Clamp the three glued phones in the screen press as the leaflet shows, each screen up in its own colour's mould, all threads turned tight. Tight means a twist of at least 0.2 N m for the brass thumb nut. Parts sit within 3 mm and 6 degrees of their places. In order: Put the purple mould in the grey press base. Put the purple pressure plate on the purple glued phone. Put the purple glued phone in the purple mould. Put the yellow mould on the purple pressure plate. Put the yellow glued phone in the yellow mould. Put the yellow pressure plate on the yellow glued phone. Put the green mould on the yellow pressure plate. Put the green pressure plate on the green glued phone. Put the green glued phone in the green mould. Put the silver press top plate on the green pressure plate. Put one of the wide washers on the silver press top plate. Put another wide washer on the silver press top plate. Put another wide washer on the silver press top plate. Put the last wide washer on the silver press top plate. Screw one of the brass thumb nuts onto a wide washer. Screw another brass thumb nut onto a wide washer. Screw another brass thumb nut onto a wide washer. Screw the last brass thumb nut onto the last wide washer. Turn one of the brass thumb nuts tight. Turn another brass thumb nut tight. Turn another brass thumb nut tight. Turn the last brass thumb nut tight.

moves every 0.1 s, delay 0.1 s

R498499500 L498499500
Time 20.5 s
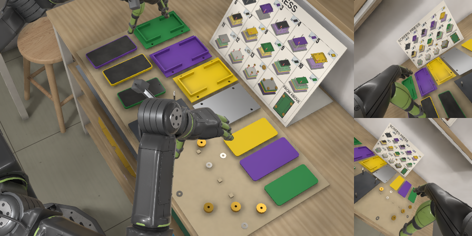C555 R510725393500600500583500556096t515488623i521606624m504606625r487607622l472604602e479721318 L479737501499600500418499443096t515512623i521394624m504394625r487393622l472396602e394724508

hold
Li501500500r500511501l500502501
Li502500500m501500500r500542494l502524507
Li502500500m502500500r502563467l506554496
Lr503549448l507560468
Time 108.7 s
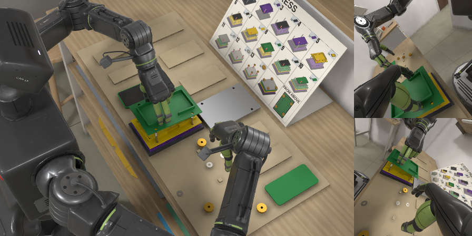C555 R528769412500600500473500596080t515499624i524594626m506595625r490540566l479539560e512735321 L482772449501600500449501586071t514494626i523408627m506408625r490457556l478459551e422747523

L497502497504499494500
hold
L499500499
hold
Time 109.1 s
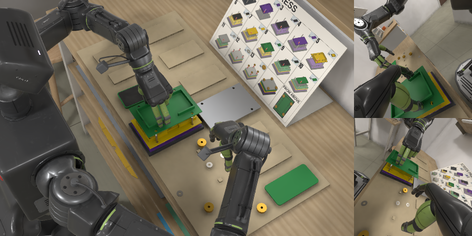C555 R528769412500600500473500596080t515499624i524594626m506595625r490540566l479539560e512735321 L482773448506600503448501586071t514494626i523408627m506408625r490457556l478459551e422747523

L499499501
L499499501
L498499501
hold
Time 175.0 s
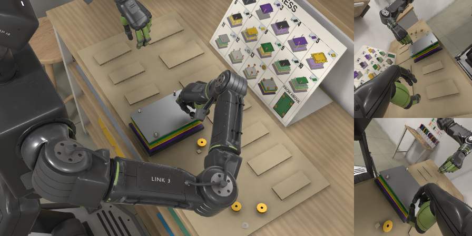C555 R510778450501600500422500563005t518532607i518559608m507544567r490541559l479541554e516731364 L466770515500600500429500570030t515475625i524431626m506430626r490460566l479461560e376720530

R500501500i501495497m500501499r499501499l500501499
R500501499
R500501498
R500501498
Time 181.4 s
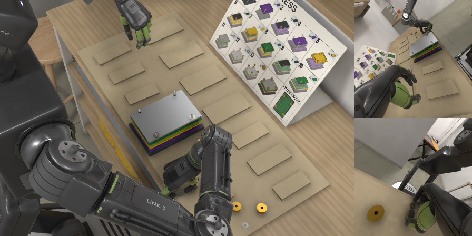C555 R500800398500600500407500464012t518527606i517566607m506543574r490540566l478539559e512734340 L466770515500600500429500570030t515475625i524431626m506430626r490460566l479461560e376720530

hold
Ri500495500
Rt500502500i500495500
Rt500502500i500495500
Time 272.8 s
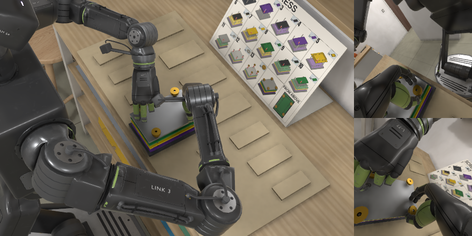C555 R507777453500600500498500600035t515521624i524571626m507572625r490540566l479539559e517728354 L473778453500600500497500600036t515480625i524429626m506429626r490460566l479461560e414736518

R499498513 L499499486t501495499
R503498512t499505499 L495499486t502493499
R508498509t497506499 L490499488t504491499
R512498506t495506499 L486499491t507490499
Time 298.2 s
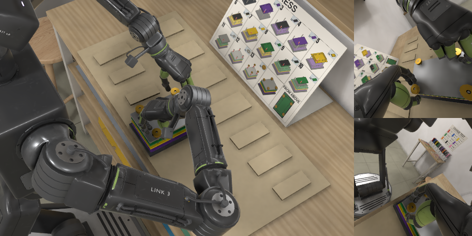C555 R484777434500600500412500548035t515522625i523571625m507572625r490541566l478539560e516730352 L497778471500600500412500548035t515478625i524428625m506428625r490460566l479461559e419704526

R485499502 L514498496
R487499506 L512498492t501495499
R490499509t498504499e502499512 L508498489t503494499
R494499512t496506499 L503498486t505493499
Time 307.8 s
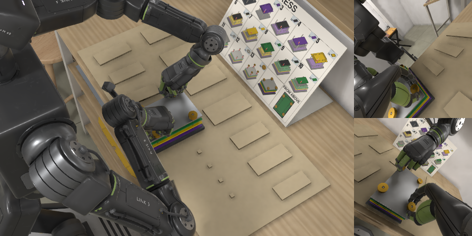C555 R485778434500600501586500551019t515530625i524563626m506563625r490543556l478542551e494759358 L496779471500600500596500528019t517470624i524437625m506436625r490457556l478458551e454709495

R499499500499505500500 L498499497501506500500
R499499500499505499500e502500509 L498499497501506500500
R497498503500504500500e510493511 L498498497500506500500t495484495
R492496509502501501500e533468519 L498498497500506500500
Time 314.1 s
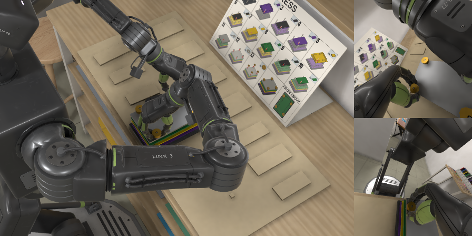C555 R485778435500600499400500491021t515529625i524565626m506565625r490540566l479539560e521712369 L496779470500600500402500517022t515471625i524434625m507435625r490460566l478461560e416714526

R499499498501531500500t503514496i499492498m500493498l501500497 L499499499500531500500t501488497i499504499m499504498r500500497l501500498e511472499
R498499498501529500500t503514496r500500497 L499499499500530500500t501483495i499506498m499508497
R498499498500529500500t504514496i499492498r500500497l501501498e500493478 L500498500500529500500t500488496i499505498m500506497r500500497l501500497
R498499498500531500500m499494498l500500498e500486482 L500498499499531500500t499487496i499506498m500507498r500500497
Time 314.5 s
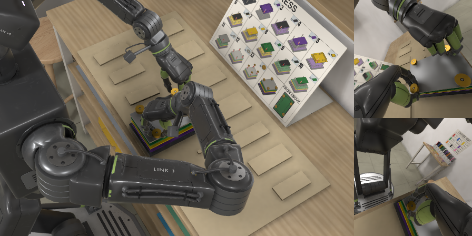C555 R485778435500600500411500545019t514531624i524565625m507564625r491540563l479539557e522711356 L496779471500600501425499567019t516469624i524436625m506435625r490460564l479461558e419705526

R498499498500532500500r500500497l500500498 L500498499499533500500t499487496r500500497l500500498
R498499498500533500500t504515496r500500497l500500498 L500498499500534500500r500500497l500500498
R498499498500532500500e500487491 L500498499500533500500r500500497l500499498
R498499498500530500500t504515496r499501498l500501498 L500497499500531500500e522506486
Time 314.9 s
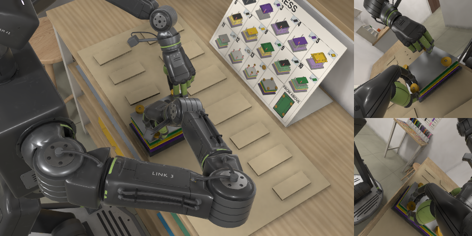C555 R485778435500600500437500578018t514531624i524564625m506563625r491540560l479540555e521706348 L496779471500600500459500591019t517469624i524436625m506436625r490460561l479461555e424710523

R497499499499529500500 L500498499500531500500t497486496r500499498l500499498
R497500499499531500500 L500498499501532500500
R497500499500536499500t505515496i499492498r500501499l500501498 L500498499501536500500
R497499499500541499500 L500498499501541500500t496487496r500499499l500499498e534499471
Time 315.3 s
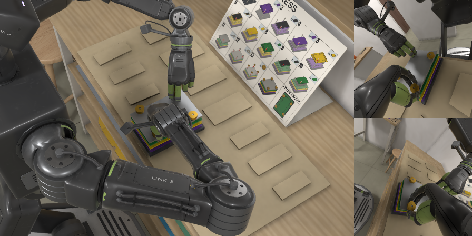C555 R485778434499600499485501599018t514531624i524565625m506563625r490541558l479541552e521709345 L497779471500600500512500599018t517469624i524435625m506436625r490459558l479459553e434713517

R497500500500547499500 L500498499501547500500
R497500501500552499500r500501499 L500498499501553500500
R498499501500556499500e491538549 L500498499501556501500t495488496r499499499e534494458
R498499502499557499500 L500498499501557501500
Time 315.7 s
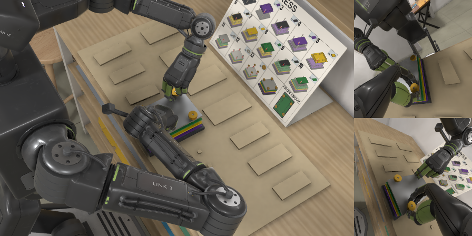C555 R485778434499600500552501585018t515531624i524565625m506563625r490542557l478542551e518725352 L497779471501600499573500569018t517469624i524435625m506436625r490458557l478458551e448713503

R498499502499547499500 L500498500501547500500
R498499501499523499500 L500498500501524500500
R499499501499506499500
R499499501
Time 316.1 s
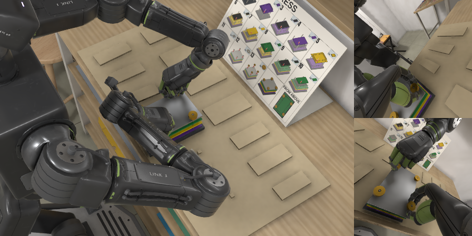C555 R485778434499600500593501538018t515531624i524564625m506563625r490542556l478542551e512737369 L497779471500600498599500513018t516468624i524435625m506435625r490458556l478458551e455711493

R499499501500500499500
hold
Lt495489496m501508496
hold
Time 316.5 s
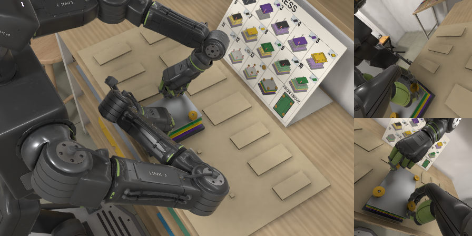C555 R485778434500600500593500537018t515531624i524564625m506563625r490542556l478542551e512737369 L497779471500600499599500512018t516468624i524434625m506435625r490458556l478458551e455711492

hold
R499499501500497500500t503509498i499495499m500497499r500501500 L499498500501498500500t498494498i500504499m500505498
R499499501500491500500t500501500i500499500m500499500r500500499 L498498500501491500500t500499500i500501500m499501500
R499499501500474500500t500498500i500502500m500502500r500499500e512479478 L498498500501473500500t501502500i500498500m499498500e493501512
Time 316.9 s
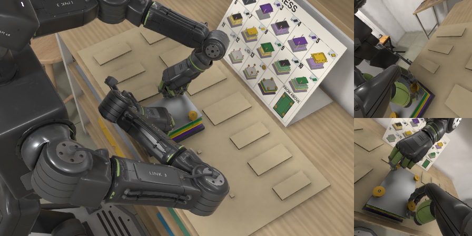C555 R485778434500600500592500538019t515530624i524565625m506563625r490542556l478542551e512737369 L497779471500600499599500513019t515468624i524435625m507434625r490458556l478458551e455711492

R499499501500456500500t500496500i500504500m500504500r500499500 L498498500500455500500t501504500i499496500m500497500
R499499499500449500500t500496500i500505500m500505500 L497499500500447500500m500497500
R499499499500448500500i500502500r500501500e509463455 L496499500500445500500t500502500e469505538
R498498499500449500500t500498500r500499502l501498502 L497499500500447500500t500502500i500501500r500502502l500501501e465501537
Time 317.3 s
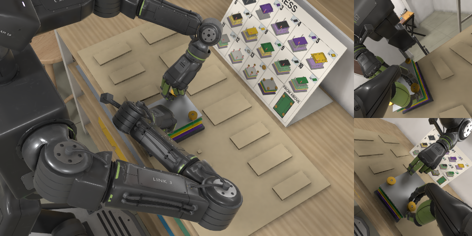C555 R485778434500600499557501582027t515526625i524569625m506567625r490541556l478542551e518726354 L497779471500600500575500566026t516472624i523431625m506431625r490458556l478458551e449713502

R499499499501451501500r500499502l501497503 L497499501499449499500i500501500r500502503
R500499500501458501500m501500500r500499505l500499505 L497499500499456499500t500502500r500501506l501502505
R501498500501465501500m501500500l500500503e506464506 L497499500499463500500l501501504e473498521
R500499500501469501500l500499503 L498499500499467500500t500502501r500501503
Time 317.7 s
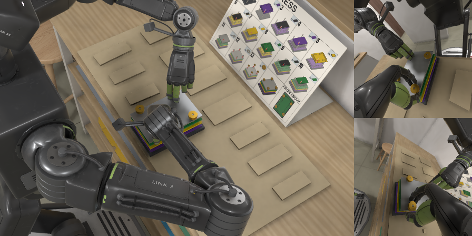C555 R485778434500600499496501600030t515525625i524569625m506569625r490541558l479539553e520710345 L496779471500600500516500599028t516474624i523431625m506430625r490460559l478459552e433713517

R501499500501471500500r500500502l500500502 L498499500500469499500i500499500r500500502l500500502
R501499500500472500500r500500502l500500502 L498500499500470499500r500500502e483488512
R500499501500472500500r500500502e501507511 L498499499500470500500r500500502l500500502
R499499500500471500500r500500502l501500502e500524505 L498499500500470500500r500500502
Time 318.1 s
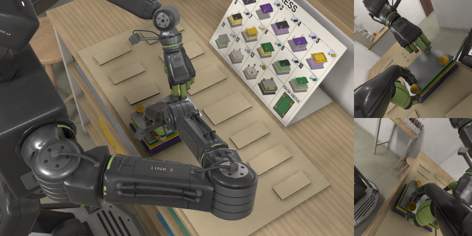C555 R485778434500600499447501585030t515524625i524569625m506569625r490540563l478539557e522699351 L496779471500600500461500592030t515476625i523431625m506430625r490460564l478460557e424709524

R499499499500472500500r500500502e499527506 L499499499500471500500r500500502l500500502
R499498499501473501500r500500502l500500502 L499499499500472500500
R499499500501474501500l500500501e501508508 L498499499500473500500l501500501e496494502
R499500500500475500500 L498500498499474500500e491517503
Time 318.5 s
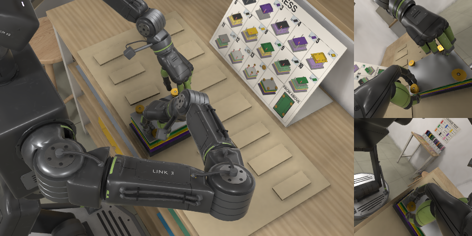C555 R485778434500600500417500555030t515524625i524569625m506569625r491540565l479539559e522708354 L496779471500600501425499567031t515476625i523430625m506430625r490460566l478460559e421700526

R499499501500471499500 L498500498500469500500l501501501e487535503
R499499501500464499500 L499499500500461499500e489550497
R499499500500462500500 L500498501500459499500e496546492
R499499500500476500500 L500498501500474499500
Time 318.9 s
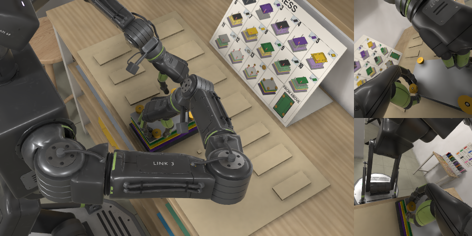C555 R485778435500600500401500512030t515524625i524569625m506569625r491540566l479539560e522710365 L495779470499600500403499525031t515476625i523430625m506430625r490460566l479461560e416714526

L500499499501491499500
hold
R500499498500500500500 L499499498
hold
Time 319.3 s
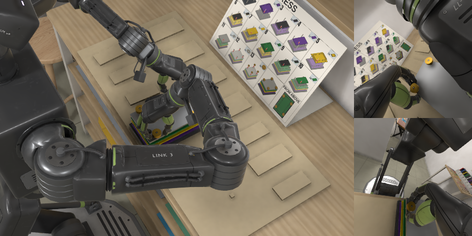C555 R485778435500600500400500491030t515524625i524569625m506569625r491540566l479539560e521711371 L496779470501600500400501502031t515476625i523430625m506430625r490460566l479461560e416720525

L499499500500500500500
hold
hold
hold
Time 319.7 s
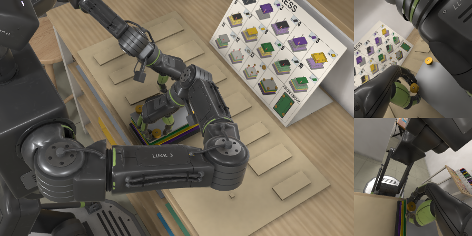C555 R485778435500600500400500491030t515524625i524569625m506569625r491540566l479539560e521711370 L495779470500600500400500502031t515476625i523430625m506430625r490460566l479461560e416720525

hold
R499499499500501500500t500507500i500495500m500495500 L500499499500501501500t500494500i500505500m500505500
R499499499500502500500 L500499499500502501500
R499499499500503499500t500506500i500495500m500495500 L500499499500503500500t500494500i500505500m500505500
R500499499500505499500t500501500i500495500m499500500 L500499499500504500500t500495500i500505500m501500500
R500499499500507500500t501509497i499496499m500496498 L499499499500507500500t500493498i500503499m500503499l500500499
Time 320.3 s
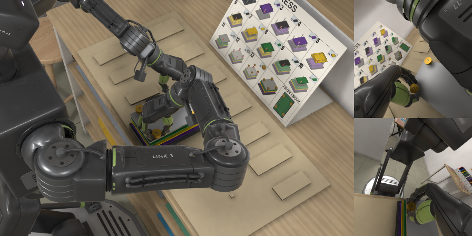C555 R485778435500600500400500494021t515529625i524564626m507566626r491540566l479539560e521711370 L496779470500600500400500504022t516471625i523435626m506434626r490460566l479461560e416720525

R500500500500508500500t503525491i498490496m499488495r500500498l500500498 L499499500500509500500t502478492i499510497m500511496r500500497l500500498
R500500500500510500500t505536484i497484493m499482492r500500497l501500497 L500499500500510500500t503466484i498517493m499518492l501500497
R499499499500511500500t504534485 L500498500500510500500t501473489i498514495m499514494r500500497
R499499499500511500500i497483494r499500497l501501497 L500498500500511500500t500472488i497514495m499514494r500500497l501499497
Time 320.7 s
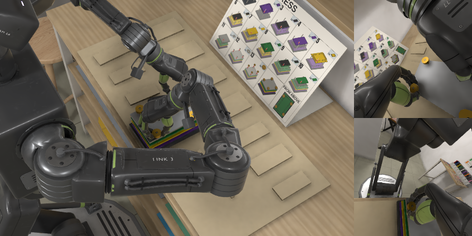C555 R485778434500600499400500506017t515532624i524563625m505565625r491540564l479539558e522711367 L496779470499600500401499517017t517468624i524436625m506436625r490460564l479461558e416718526

R499499500500511500500t505534484r499500497 L500498500500511499500t501469486i497516495m500516493r500500497
R499498500500511500500t506534484m500483492r500500497l500500498 L500498500500511499500t501465483i497518493m500517492r500500497l500500498
R499498500500510500500t507536482i496482493m500482492r500501497l500500498 L500498500500511500500t501464481r500500497l500500498
R498499500501510500500t507537482l500500498 L500498500500511500500t500464481i498519492l500500498
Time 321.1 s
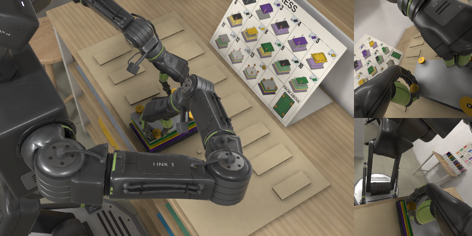C555 R485778434500600499403500523016t513533624i525562625m505564625r490540560l479540555e522711362 L496779470500600500406500533016t519468624i523437625m506436625r490460561l479460555e415716526

R498499500501511500500i495481492m501482491r500501497l500501498 L500498500500511500500r500499497l500499498
R498498500500511500500t507537481l500501498 L500498500500511500500
R499499500500511500500 L500498499500511500500e504493500
R499499500500511500500m500483492r500501499l500501499e501494492 L500498499500511499500t499464482i497518493m500517492r500499499l500499499
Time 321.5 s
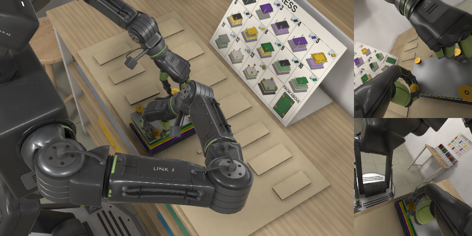C555 R485778434500600500408500538016t513532624i524563625m505563625r490541557l478541552e522711358 L496779470499600500412499548016t519468624i524437625m505437625r490459557l479460552e415714527

R499498500500511499500 L500498499500511499500
R499499500500511500500 L500498499500511500500
R499499500500511500500 L500498499500512500500t499464482i496517493r499499499l500499499
R499499500500511500500 L500498499500512500500
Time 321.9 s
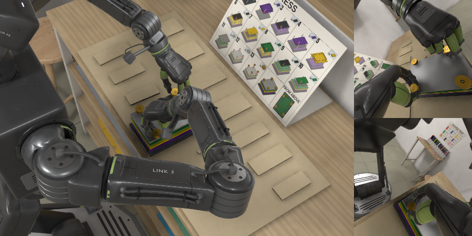C555 R485778434500600499414501551016t514532624i524563625m505563625r490542556l478541551e522709355 L496779471500600500420500560016t518468624i525438625m506436625r490459557l478459551e416712527

R499499500500510500500 L500498499500510500500
R499498500500506500500 L500498499500506500500
hold
R499499500 L500498499500501500500
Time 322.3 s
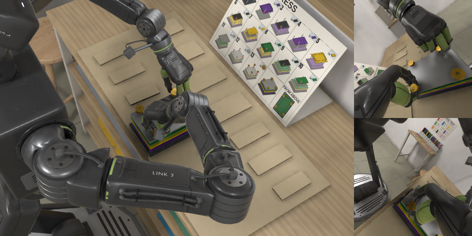C555 R485778434500600499423500564016t514532624i524563625m505563625r490542556l478542551e522708352 L496779471500600500430500572016t518468624i524437625m506436625r490458556l478458551e417713526

hold
hold
R499499500500497499500t506529487i497485494m500487494 L500498499500497500500t498472488i498513495m500513494r500499500
R498500500501494499500t502510497i499495498m500495498 L500498499500495500500t499490497i499505499m500505498
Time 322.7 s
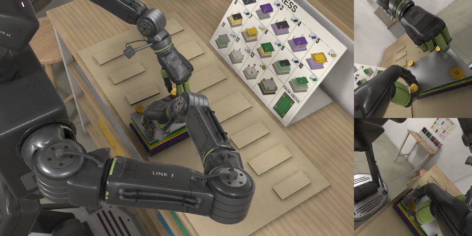C555 R485778434500600499423500564016t514532624i524563625m505563625r490542556l478542551e522708352 L496779471500600500431500572016t518468624i524437625m506436625r490458556l478458551e417713526

R498500500500489500500t500499500i500501500m500501500 Lt500501500i500499500m500499500r500501500
R499499499500485500500t499497500i500503500m500504500 Lt501502500i500497500m499497500r500501500
R499499499500489500500t499496500i500505500m500505500 Lt501504500i500495500m500495500
R499500499500496500500t500493500i499507500m501507500r500500503l500499501 Lt499506500i500493500m500494500r500500503l500502504
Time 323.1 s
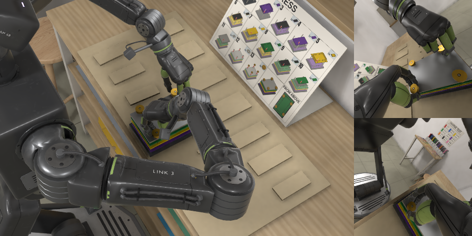C555 R485778434500600500414500552021t515529624i524565625m505566625r490542556l478542551e522709355 L496779471500600500428500569021t518471624i524436625m506434625r490458556l478458551e417713526

Rt500495500i499504500m501505500r500499504l501498505 Lt497505500i499497500m500498500r500501504l500501503
Rt501498500i500501500m501500500r500498507l500499504 Lt497502500r500501507l501502505
Ri500499500 Lr500500504l501501502
Rr500499505l500500502 Lr500500502l500500502
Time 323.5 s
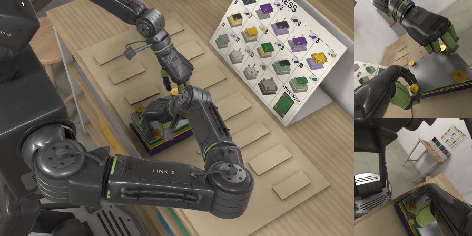C555 R485778434500600500413500549032t514524624i524570625m506571625r490541561l478540555e522710355 L496779470500600500428500569031t516476624i524431625m506430625r490459561l478460554e417713526

Rr500500502 Lr500500502l500500502
Rr500500502
Rt500505500i500496500m500496500l501499503 Lt500495500i500503500m500504500r500500503l501501503
R499498500500502500500 L498499500500502500500
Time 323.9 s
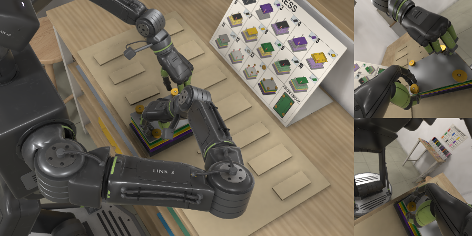C555 R485778434500600500413500549030t515524624i524569625m506569625r490540566l478540557e522710355 L496779470500600500428500569030t515476624i523431625m506431625r490459564l478460558e417713526

R500498500500505500500i500496500m500496500 L498499501500505499500t500495500i500503500m500504500e500498500
R500498499500507500500t500504500i500496500m500496500 L499499501500507499500t500496500i500503500m500504500
R499498499500510500500t500504500i500498500m500501500 L499499500500510500500t500496500i500503500m500499500
R499499499500519500500t501500500i499500500m500499500e500490491 L499499499500519501500t500498499i500501500m500501499
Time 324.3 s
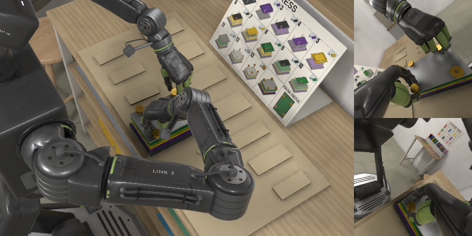C555 R485778434500600500417500556021t515529625i524565625m506566626r490540566l479539560e522709354 L496779471500600500434500575021t515471625i524434625m506435626r490459566l479461559e417712526

R500500499500528500500t501506498i499498499m500496498r500500499l500500499 L499499499500528500500t500492497i500503499m500504498r500500498l500500499e514513491
R500500499500531499500t502510497i499495499m500493498r500500497l500500497 L499499499500531500500t501487496i499506498m500508497r500500497l501500497
R499499499500531499500t501508498m500496499l501500497e500486492 L499499500500531500500t501486496i499507498r500500497
R498498499500530500500t502508498i499493499m500495499r500500497 L499499499500530500500t499490497i499505498m500506498r500500497l501499497
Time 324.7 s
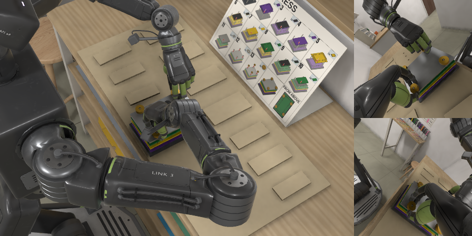C555 R485778434501600499446501584019t514531624i524566625m506565625r491540564l479539558e522705349 L496779471500600500469500595019t517468624i524435625m506435625r490459564l479461557e422716523

R497499499500529501500i499494498r500500497l501501497 L499499499500530500500t498489497i499506499m500507498r500500497
R498499499500529500500t505509498i499494498m500495498 L499499499501529500500t498488496i499506498r500500497l500500498
R498499499499533500500t506512497i499494498m500494498r500500497l500500498 L499499499501533500500r500500497l500500498
R498499500499540500500t507513496i499493498m500493497r499500497l500500498 L499499500501540500500t497487496m501506498l500500498e533495474
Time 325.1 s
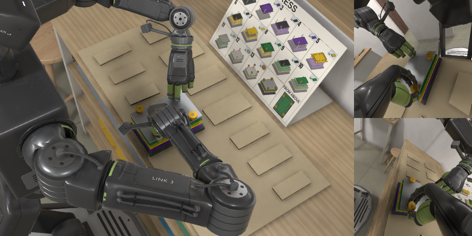C555 R485778434500600499488501599019t512531624i524564625m506565625r491540561l480540554e521707345 L496779471500600500514500599018t518469624i524435625m505436625r490460560l479460554e432718517

R499499500500546499500t507514496m499492497l500500498 L499499500500545500500i499505499r500499497l500499498
R501499500500552499500t504512496m499490496r500501498l500501498e495534530 L499499500501551500500
R501499501500555499500r500501498 L501499499501554500500
R501499501500557499500 L501499499501556500500t493488496r500499499l500499499e529490464
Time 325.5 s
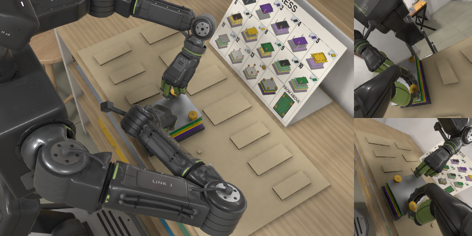C555 R484778434499600499547501588018t514532624i525563625m506566625r490540558l479540552e519722351 L496779471500600500569500573017t519468624i523437624m506436625r490459557l479460552e446716504

R501498500499552499500t507513496m500492497r500501499l500501499 L501499499501551500500
R499498500499530499500t508515496m500495498 L500498499501531500500t490489496r500499499l500499499
R498499501499510499500
Rt510515496i498493498r499502499l500501500
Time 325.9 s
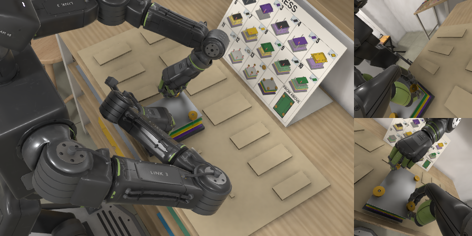C555 R485778434500600500593500538018t511530623i525564625m506563624r490541557l478541551e513736369 L497779471499600500599501512016t521467623i523436625m506435625r490458556l478458551e454713493

hold
Rt512515496m500496499
hold
hold
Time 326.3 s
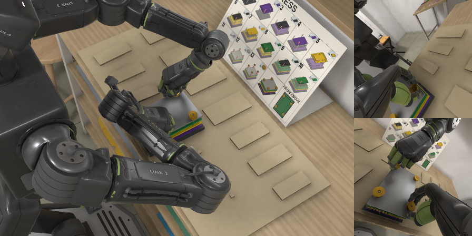C555 R485778434500600500593500537018t516530624i524564625m506563624r490543556l478542551e513736370 L497779471499600500599501512016t521467624i523436625m506435625r490458556l478458551e455713493

R499499500t504514496 Lt492490497i500504499
R499499500500497500500t501507498i499497499m500498499 L499498498500498499500t495495499i500502500m500503499
R499499501500491500500t499500500i500501500m500501500 L499498498500491499500t500501500i500499500m500499500
R499500501500474500500t500497500i500502500m500502500e512480477 L499499498500473499500t500502500i500497500m500497500
